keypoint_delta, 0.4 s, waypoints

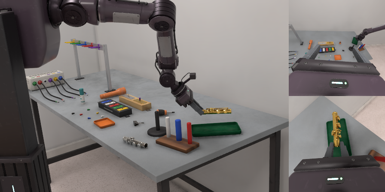R 198 552 1523, 64 77 1, -9 9 -99, 21. L -503 133 1729, 87 42 26, 33 -9 -94, 110. Camera 654, -3 29 96, 100 9 0

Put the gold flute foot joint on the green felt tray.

R506544506497503472503496513 L500500500500500500500500500
